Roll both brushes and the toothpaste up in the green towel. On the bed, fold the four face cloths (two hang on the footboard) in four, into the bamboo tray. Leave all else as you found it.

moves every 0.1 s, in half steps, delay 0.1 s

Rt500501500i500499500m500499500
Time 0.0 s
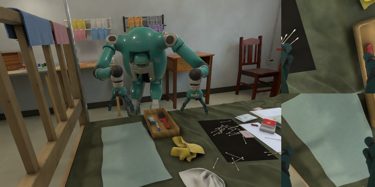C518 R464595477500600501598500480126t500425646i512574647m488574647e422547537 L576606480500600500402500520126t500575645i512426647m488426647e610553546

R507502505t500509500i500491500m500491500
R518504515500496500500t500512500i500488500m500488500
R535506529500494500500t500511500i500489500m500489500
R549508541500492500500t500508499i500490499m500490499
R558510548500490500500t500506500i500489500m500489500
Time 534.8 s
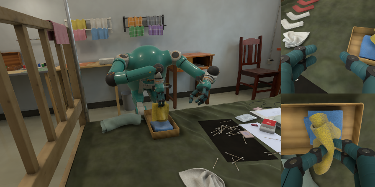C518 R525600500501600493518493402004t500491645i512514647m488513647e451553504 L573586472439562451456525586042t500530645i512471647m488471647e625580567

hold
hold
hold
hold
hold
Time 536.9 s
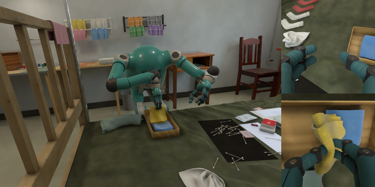C518 R522615520504598480518480404004t500492645i512514647m488513647e449565507 L573586472439562451456525586042t500530645i512471647m488471647e625580567

R493524533494500499500
R495524533494500499500
R494526531
R494526531498500500500
R496526531
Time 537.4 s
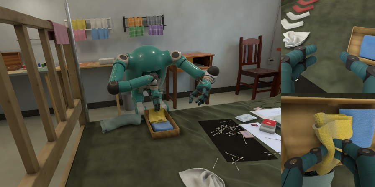C518 R520621528505597476518476405004t500492645i512514647m488513647e450569509 L573586472439562451456525586042t500530645i512471647m488471647e625580567

R494528529
R494528527502500500500
R496530527504500501500
R497528523508500501500
R496526517510500503500
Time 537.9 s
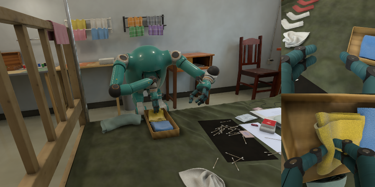C518 R519629536504597478518477404004t500492645i512514647m488513647e451576512 L573586472439562451456525586042t500530645i512471647m488471647e625580567

R497520510508500501500
R499514508506500501500e498500500
R499508504
hold
hold
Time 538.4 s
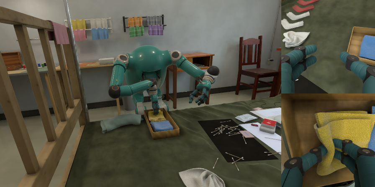C518 R518633538503599483518483403004t500492645i512514647m488513647e451577513 L573586472439562451456525586042t500530645i512471647m488471647e625580567

hold
Rt500508496i500492497m500494497
R500498500502500500500t500498499i500499499m500501499
R500498500504500499500t500487500i500507499m500508499
R500498500504500501500t500484501i500510500m500510500
R500500500504500501500t500485500i500511500m500511500
Rt500493500i500506500m500506500
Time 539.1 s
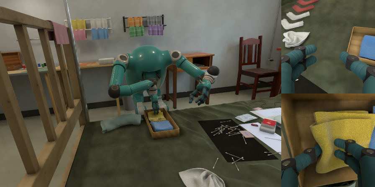C518 R518632538502599486518486403024t500479646i512520646m488520646e450577513 L573586472439562451456525586042t500530645i512471647m488471647e624580567

R498500500504500501500i500502500m500502500
R500498500
hold
Rt500501500
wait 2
R499492504502500500500
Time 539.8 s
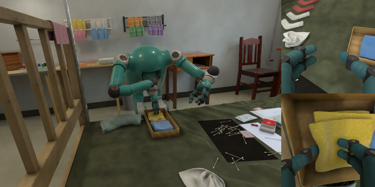C518 R518632538502599488518488402032t500475645i512524646m488524646e450577513 L573586472439562451456525586042t500530645i512471647m488471647e624580567

R497484510506500501500
R497472510508500501500
R497462508510498501500
R497456507508500501500
R496456503507500503500e506474487
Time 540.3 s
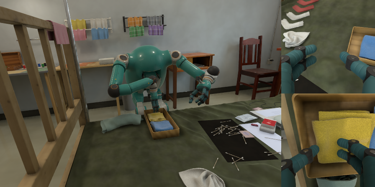C518 R518625540502600495519494402032t500475645i512524646m488524646e450574512 L573586472439562451456525586042t500530645i512471647m488471647e624580567

R498458498e507460481
R499458494500500500500e505450477
R496460488e501456480
R495460482498500500500
R497460478
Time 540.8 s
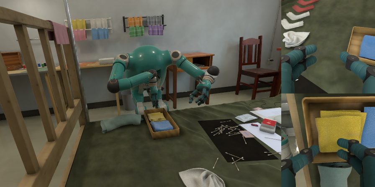C518 R517615539501600496519496402032t500475645i512524646m488524646e451565507 L573586472439562451456525586042t500530645i512471647m488471647e624580567

R498462474498500500500e490456487
R498468470498500498500e486444486
R496472470e487454492
R497480476498500500500
R499486482
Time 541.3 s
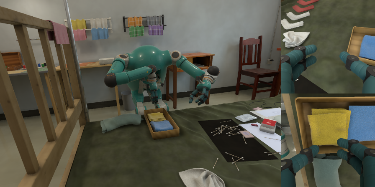C518 R516605532501600494518494402032t500475645i512524646m488524646e448554504 L573586472439562451456525586042t500530645i512471647m488471647e625580567

R499494490
hold
R500500500
hold
R500498498 Lt500496500i500504500m500504500
R498492486496498499500t500504499i500497499m500497499 L500498500500498502500t500495500i500505500m500505500
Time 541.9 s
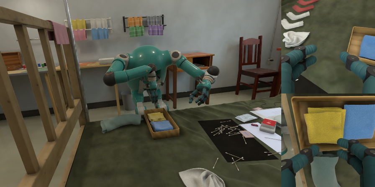C518 R516604530501600493519493402032t500475645i512524646m488524646e447552504 L573586472439562451456525586042t500530645i512471647m488471647e625580567

R495486468492496497500t500500501i500499500m500501500 L498496500501496504500i500505500m500505500
R494478446487494496500t500504499i500497499m500497499 L498494500501494508500t500497499i500503499
R492472428485494494500t500499501i500500501m500500501 L498494498501494510500t500489497i500509498m500508498
R492470420483494492500t500499500 L498494498501494510500t500497499i500503499m500502499
R492470418481492493500 L498492500501492510500t500492498i500507498m500507498
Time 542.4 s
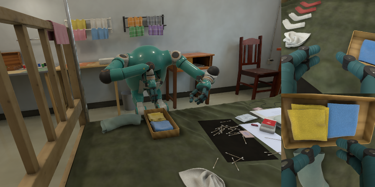C518 R514597514507598482523481404029t500477645i512523647m488523646e439547505 L573584472438559448450521584022t500519644i512481645m488480645e624581568

R494472420481492493500 L498492500501492510500t500505502i500496501m500497501
R496474420480492491500 L498492500501492510500
R496478420480492491500e469480509 L498492500501492510500
R496482418481492493500 L498492500501492510500
R500484419481494493500 L498494500501492510500
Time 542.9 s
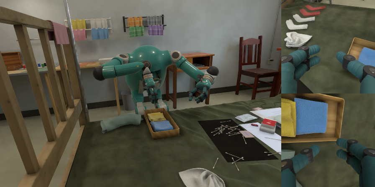C518 R514591492516593466528463411030t500476645i512523647m488523647e430542507 L572582472436554444442514580029t500524645i512477646m488477646e624583570

R500486419479494493500 L498494498501492508500
R502488419479492493500 L498494500501494508500
R504490419479492493500 L498492500501494508500
R506490418479494493500e494500503 L498494500501494508500
R508490418477494493500e496502503 L498492500499494508500
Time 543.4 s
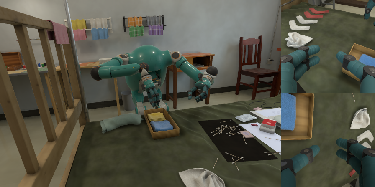C518 R515588471524585452530447421030t500476645i512523647m488523647e427542508 L572580472436550441437509577030t500524645i512477646m488477646e623585571

R512490415477494493500e502504500 L498492500499494510500
R514494417479494493500e508508497 L498494500501494510500
R516494417479492493500 L498496500501494508500
R516494419479492493500 L498494498501492508500
R517496423479494493500 L498494498501494508500
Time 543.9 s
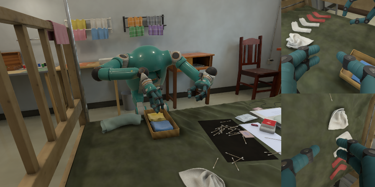C518 R519586448532572439531431435030t500476645i512523647m488523647e429543507 L571578472436545438432504573030t500524645i512477646m488477646e623587572

R516500433481496493500 L498494500501494506500
R515502449487496494500 L498496500501496504500
R509500466492496497500 L500498500501498504500
R506500483
hold
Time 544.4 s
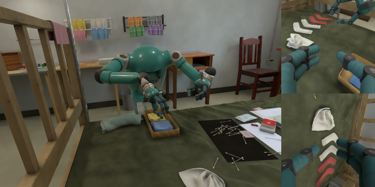C518 R523585434538562432530422445030t500476645i512523647m488523647e434547506 L571577471436542436429500570030t500524645i512477646m488477646e622588573

R500500500
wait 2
R500504500 L500498500
R500510500e500526502 Le506502497
R500516500e500544502 Le507508495
R500524500e500552500 L498498500e509514491
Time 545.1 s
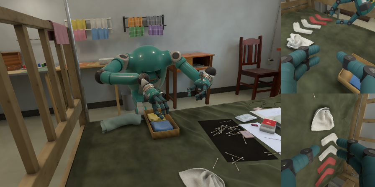C518 R523587434538562432530422445030t500476645i512523647m488523647e434553506 L571577471436542436429500570030t500524645i512477646m488477646e623589573

R500524498e500554498 Le508516487
R500530500e502560498 Le510520484
R498534500e501564496 Le510522482
R500536500e501566496 L500496500e511524480
R500540498e503568493 Le511526476
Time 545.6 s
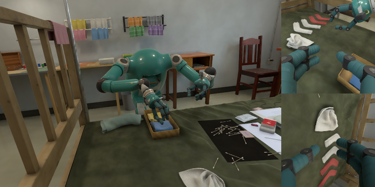C518 R523594434538562432530422445030t500476645i512523647m488523647e434565506 L571577471436542435429500570030t500524645i512477646m488477646e625593569

R500542498e503570493 Le510528474
R500542500e503570493 Le510526474
R500542500500502500500e503570495 Le511524476
R500540500e505568495 Le511524476
R500540500e503566495 Le509522476
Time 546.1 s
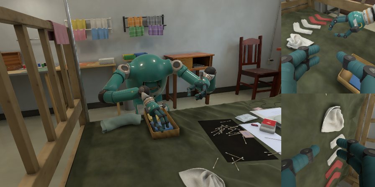C518 R523606433538562432530422445030t500476645i512523647m488523647e435584504 L571577472436543436429500570030t500524645i512477646m488477646e628600563

R500540500e503564495 L500500500e509522476
R500536500e505562495 L500500500e507522477
R500532500e506558497 Le507520477
R500530500e506554497 Le505516481
R500526500e506546501 Le504512485
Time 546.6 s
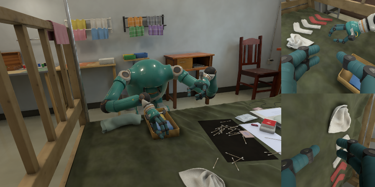C518 R523616433538562431530422445030t500476645i512523647m488523647e436601503 L571577472437542435429500570030t500524645i512477646m488477646e630606556

R500522500e507540503 L500502500e503510490
R498518500e507534503 Le503508492
R500514500e507528505
R500508500e507524507
Re505516505
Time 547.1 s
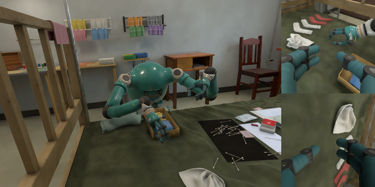C518 R523621433538562431530422445030t500476645i512523647m488523647e438612504 L571577471437543435429500570030t500524645i512477646m488477646e631608553

hold
hold
hold
Re489484496
R502500500e476460487
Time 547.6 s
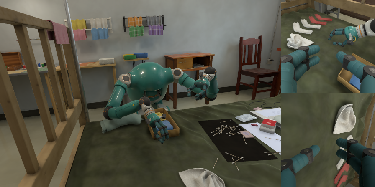C518 R523622434538562431530422445030t500476645i512523647m488523647e439613504 L571577471437543435429500570030t500524645i512477646m488477646e631608553

Re471446484
Re474444486
R502498502e474444488
R502500502500498498500e480442487
R500500500e484444488
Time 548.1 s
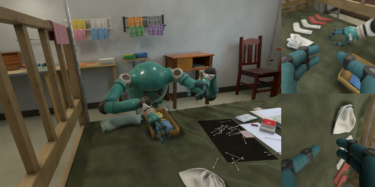C518 R523621434538562431530422445030t500476645i512523647m488523647e433600500 L571577471436543435429500570030t500524645i512477646m488477646e631608553

R500500500500500500500e490444489
Re493454493
hold
hold
hold
